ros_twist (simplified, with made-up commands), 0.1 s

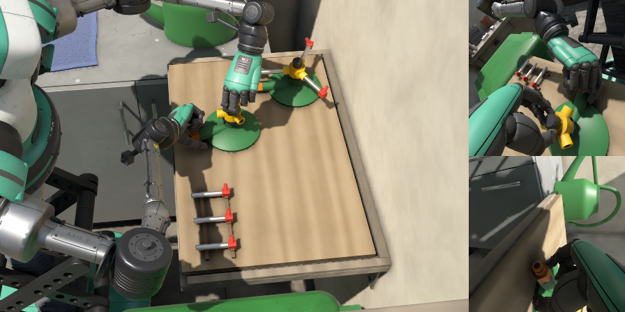R 417 139 39, 66 10 -75, -14 99 1, 25, tips 15 19 124, 15 75 125, 6 44 74, -10 40 66, -21 39 60. L 501 170 116, -1 0 -100, 39 92 0, 15, tips 15 -34 123, 24 -67 125, 5 -60 124, -10 -40 59, -21 -40 54. Base. Camera 436 -788 1191, 4 60 -80, 100 -6 1

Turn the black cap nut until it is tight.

right_twist: {linear: {x: 0.000, y: 0.000, z: 0.000}, angular: {x: 0.00, y: 0.00, z: 0.00}}
right_gripper: {position: 0.025}
right_thumb: {thumb_x: 0.000, thumb_y: 0.000, thumb_z: 0.000}
right_index: {index_x: 0.000, index_y: 0.000, index_z: 0.000}
right_middle: {middle_x: 0.000, middle_y: 0.000, middle_z: 0.000}
right_ring: {ring_x: 0.000, ring_y: 0.000, ring_z: 0.000}
right_little: {little_x: 0.000, little_y: 0.000, little_z: 0.000}
left_twist: {linear: {x: 0.003, y: -0.005, z: 0.005}, angular: {x: -0.03, y: 0.01, z: -1.02}}
left_gripper: {position: 0.000}
left_thumb: {thumb_x: -0.006, thumb_y: 0.027, thumb_z: 0.011}
left_index: {index_x: 0.005, index_y: -0.019, index_z: 0.005}
left_middle: {middle_x: 0.000, middle_y: -0.010, middle_z: 0.005}
left_ring: {ring_x: 0.000, ring_y: 0.000, ring_z: 0.000}
left_little: {little_x: -0.004, little_y: -0.010, little_z: -0.013}
cmd_vel: {linear: {x: 0.000, y: 0.000}, angular: {z: 0.00}}
